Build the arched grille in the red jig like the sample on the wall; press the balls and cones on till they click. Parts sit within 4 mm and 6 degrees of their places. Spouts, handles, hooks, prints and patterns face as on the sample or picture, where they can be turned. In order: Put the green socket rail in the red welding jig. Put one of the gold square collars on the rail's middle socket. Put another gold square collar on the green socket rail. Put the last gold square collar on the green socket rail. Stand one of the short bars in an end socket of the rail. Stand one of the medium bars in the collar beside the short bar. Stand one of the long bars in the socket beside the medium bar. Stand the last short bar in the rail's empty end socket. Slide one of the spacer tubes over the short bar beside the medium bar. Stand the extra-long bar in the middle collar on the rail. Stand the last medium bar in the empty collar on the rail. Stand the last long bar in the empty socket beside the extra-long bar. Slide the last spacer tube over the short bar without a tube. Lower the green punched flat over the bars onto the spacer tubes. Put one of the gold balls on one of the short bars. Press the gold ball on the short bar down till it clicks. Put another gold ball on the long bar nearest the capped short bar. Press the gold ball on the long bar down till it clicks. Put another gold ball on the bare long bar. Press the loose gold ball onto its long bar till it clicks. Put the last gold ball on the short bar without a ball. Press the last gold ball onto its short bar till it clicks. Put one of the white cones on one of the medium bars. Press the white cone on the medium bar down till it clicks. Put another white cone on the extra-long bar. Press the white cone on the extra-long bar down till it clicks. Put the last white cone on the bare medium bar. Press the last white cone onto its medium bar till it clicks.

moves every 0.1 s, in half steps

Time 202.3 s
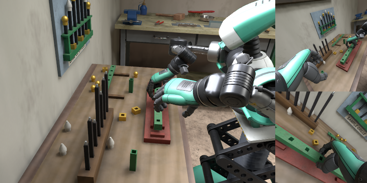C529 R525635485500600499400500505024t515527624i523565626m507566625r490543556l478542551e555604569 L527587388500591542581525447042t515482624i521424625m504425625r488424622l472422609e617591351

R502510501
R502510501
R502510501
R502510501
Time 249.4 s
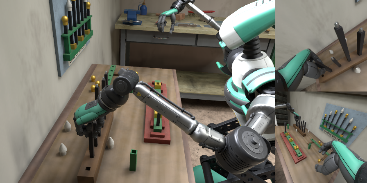C529 R539586583495591458414475456042t515518624i524575626m506576625r490541566l479539560e631594606 L467619395500600505600501494000t515464624i516442626m507456571r490460563l479461556e566603367

Lm500500497r500500497l500500498
L500496500
L500480500t501489497i502511496m500500497r500500497l500499498
L500462500
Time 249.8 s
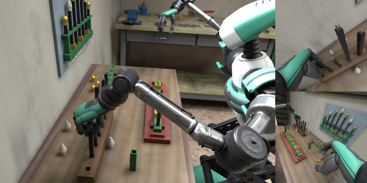C529 R539586582495591458414475456042t515518624i524575626m506576625r490541566l479539560e631594606 L467617395500600505600501494000t515465625i516443626m507456567r490460559l479460554e566603367

L502442501m500500497r500499497l500499498
L504430502i501510497m500500497l500499498
L507426508l500499498
L513430515m500499498r500499499
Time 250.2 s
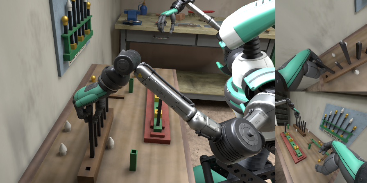C529 R539586583495591458414475456042t515518624i524575626m506576625r490541566l479539560e631594606 L468603396499600505600501494000t515464625i516442626m507456564r490459557l478459552e562599370

L523438526
L533448538498498499500
L548462553t502490497m500500499r499499499
L559474567497498501500
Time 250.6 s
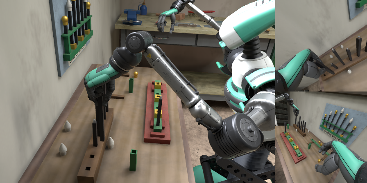C529 R539586583495591458414475456042t515518624i524575626m506576625r490541566l479539560e631594606 L476594404499600504600501494001t515464625i516442626m507455563r490458556l478458551e561596371

L569484579497500501500e511496490
L577486586498500499500e508492493
L581488591498500499500
L580488593496498498500
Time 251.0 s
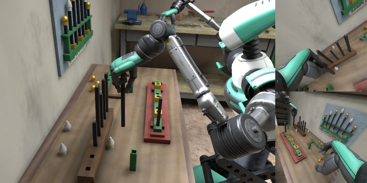C529 R539586583495591458414475456042t515518624i524575626m506576625r490541566l479539560e631594606 L492592422499600502600501495001t515464625i516442626m507455563r490458556l478458551e563595369

L580486593
L580486593e482476520
L580490593498500499500e491456515
L580490593e493438521
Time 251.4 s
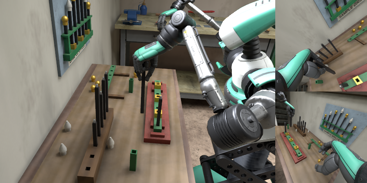C529 R539586583495591458414475456042t515518624i524575626m506576625r490541566l479539560e631594606 L508590440499600500600501496001t515464625i516442626m507455563r490458556l478458551e560590372

L575494586496500498500e494434522
Re500500500 L567496575e499436522
L552500559498498499500e501442522
L540500547e501452521
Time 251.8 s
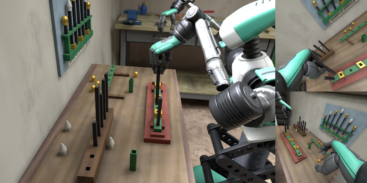C529 R539586583495591458414475456042t515518624i524575626m506576625r490541566l479539560e631594606 L521590454499600498600501497001t515464625i516442626m507455563r490458556l478458551e560577377

L527510532e504470511
L518522519e504490502
L509532509
L503536504
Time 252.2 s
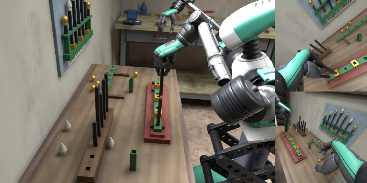C529 R539586583495591458414475456042t515518624i524575626m506576625r490541566l479539560e631594606 L524595458500600498600500497001t515464625i516442626m507455563r490458556l478458551e560574378

L500528500
L501516498
L502508501
L502504501
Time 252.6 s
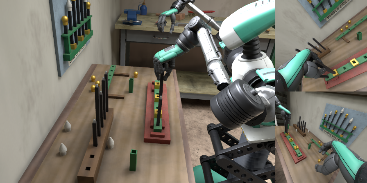C529 R539586583495591458414475456042t515518624i524575626m506576625r490541566l479539560e631594606 L524599458500600499600500497001t515464625i516442626m507455563r490458556l478458551e560576377

L500500500
hold
hold
hold
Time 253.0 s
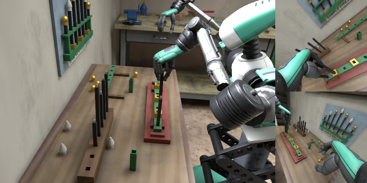C529 R539586583495591458414475456042t515518624i524575626m506576625r490541566l479539560e631594606 L524599458500600499600500497001t515464625i516442626m507455563r490458556l478458551e560576377

hold
L500498500t500490497i502511496r500499500
L498500499
hold
L498500499
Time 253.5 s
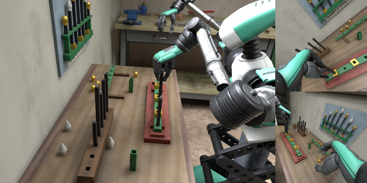C529 R539586583495591458414475456042t515518624i524575626m506576625r490541566l479539560e631594606 L524600458500600499600500497001t515465625i516442626m507455563r490457556l478458551e560577377

L498500499
L498502499
L498506499
L500512500
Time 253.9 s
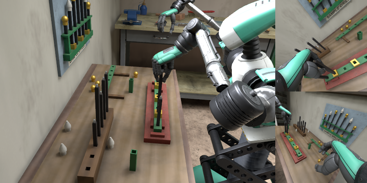C529 R539586583495591458414475456042t515518624i524575626m506576625r490541566l479539560e631594606 L523601458500600499600500497001t515465625i516442626m507455563r490457556l478458551e560577377

hold
hold
hold
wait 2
L500506500500498500500
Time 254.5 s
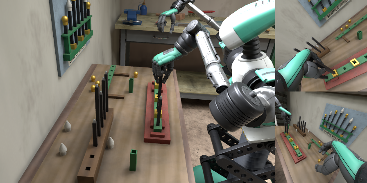C529 R539586583495591458414475456042t515518624i524575626m506576625r490541566l479539560e631594606 L523602458500600499600500497001t515465625i516442626m507455563r490457556l478458551e560578376

L500512500
L500516500500498500500
L502516501
L502516501
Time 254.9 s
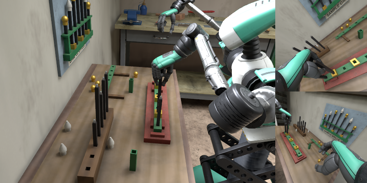C529 R539586583495591458414475456042t515518624i524575626m506576625r490541566l479539560e631594606 L523605458500600499600500498001t515465625i516442626m507455563r490457556l478458551e560579376

L502514501
L500508500
hold
hold
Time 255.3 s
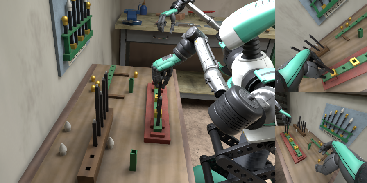C529 R539586583495591458414475456042t515518624i524575626m506576625r490541566l479539560e631594606 L523607458500600499600500498001t514465625i516443626m507455563r490457556l478458551e560580376

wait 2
L503504495502500501500
L504510491505500503500
L503516488508500502500t502490497
L504516486510500502500
